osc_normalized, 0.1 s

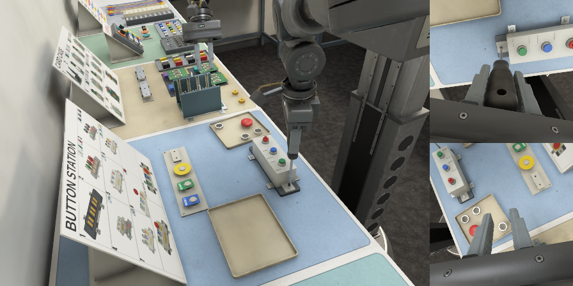R 432 -206 237, 19 52 -83, 94 -34 0, 24. L 363 141 165, 0 0 -100, -46 -89 0, 33. Base. Camera 717 589 617, -27 -73 -62, -91 40 -8

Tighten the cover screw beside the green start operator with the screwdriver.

[0.000, 0.000, 0.000, 0.000, 0.000, 0.000, 0.56, -0.003, -0.001, 0.000, -0.003, 0.005, -0.340, 0.99, 0.000, 0.000, 0.000]
